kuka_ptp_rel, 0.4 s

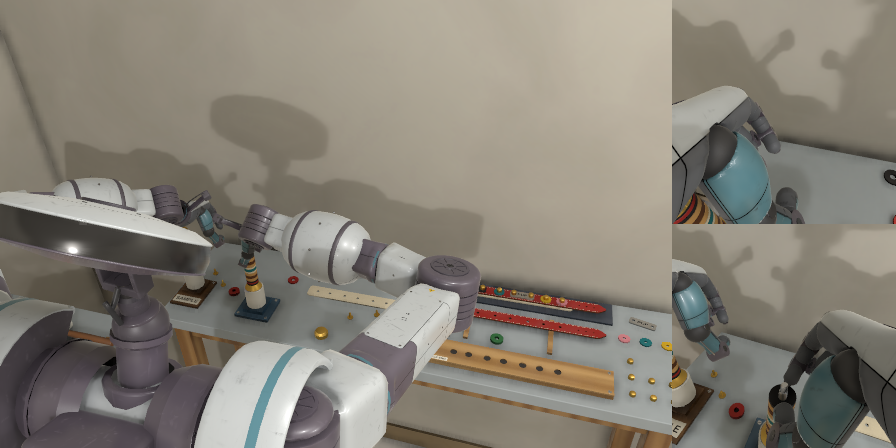R joints 96 19 -85 98 39 -64 95, 748 202 1004, 2 42 -91, 100 -1 2, 12, tips 24 34 134, 26 79 135, 9 54 83. L joints 118 57 -117 96 52 -40 101, 845 336 982, 21 -37 -90, -86 -50 1, 28, tips 24 -24 133, 25 -92 135, 9 -54 92. Torso joints 498. Camera -344 -437 1934, 78 28 -57, 29 -95 -7

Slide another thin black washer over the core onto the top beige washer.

R: PTP_REL {A1 -0.37, A2 3.40, A3 -0.99, A4 -3.20, A5 3.68, A6 7.57, A7 -7.42}
R: GRIP(20.4)
R: SET_thumb({thumb_x 0.3, thumb_y -6.0, thumb_z 0.5})
R: SET_index({index_x -1.1, index_y 7.2, index_z 0.0})
R: SET_middle({middle_x 0.0, middle_y 0.0, middle_z 5.4})
L: PTP_REL {A1 -0.14, A2 -0.07, A3 -0.05, A4 -0.25, A5 0.12, A6 0.21, A7 -0.11}
L: GRIP(28.6)
